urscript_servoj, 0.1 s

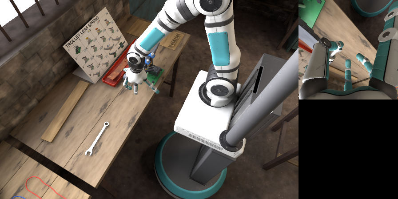R joints -7 14 134 -2 29 -70, 445 41 1041, 7 -1 -100, 19 98 0, 50, tips 0 -34 147, 113 -37 129, 19 27 147, -19 27 147, -113 -36 129. Torso joints 811. Base. Camera 94 580 1923, 24 -47 -85, -89 -45 0
servoj([-0.1171, 0.2363, 2.3400, -0.0394, 0.5016, -1.2246])
rq_move(174)
set_thumb([0.000, -0.034, 0.147])
set_index([0.113, -0.037, 0.129])
set_middle([0.019, 0.027, 0.147])
set_ring([-0.019, 0.027, 0.147])
set_little([-0.113, -0.036, 0.129])
set_torso([0.811])
set_base([0.000, 0.000, 0.0000])

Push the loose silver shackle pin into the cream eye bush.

servoj([-0.1140, 0.2471, 2.3226, -0.0379, 0.5076, -1.2305])
rq_move(173)
set_thumb([0.000, -0.033, 0.146])
set_index([0.112, -0.037, 0.130])
set_ring([-0.019, 0.026, 0.147])
set_little([-0.113, -0.037, 0.129])
